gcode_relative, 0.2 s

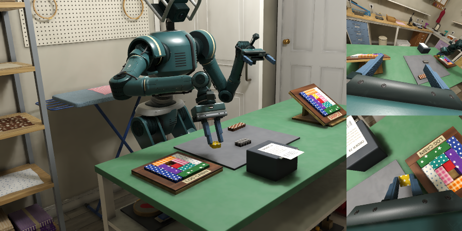R 549 -428 82, 41 -26 -88, -52 -86 1, 28. L 429 178 260, 78 -56 -28, -58 -82 5, 110. Base. Camera 1146 -1352 481, -62 74 -27, 78 63 -5

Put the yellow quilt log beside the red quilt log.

T1 G91 G1 X-23.6 Y-36.6 Z16.0 A-1.2 B3.7 C6.1 S0.5
